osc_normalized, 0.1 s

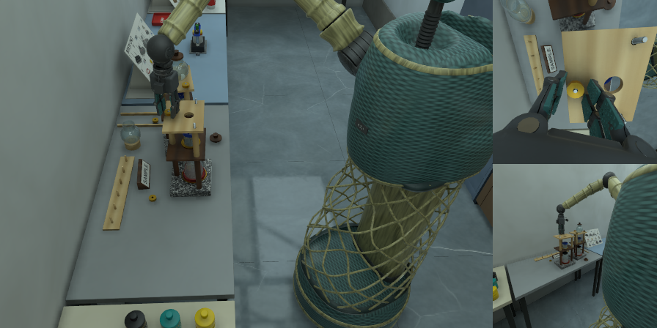R 722 -400 1097, 1 0 -100, -75 66 0, 39. Base. Camera 993 786 1972, -32 -65 -69, -91 42 2

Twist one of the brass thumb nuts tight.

[-0.005, 0.005, -0.001, 0.001, 0.000, 0.304, 0.31, 0.000, 0.000, 0.000]
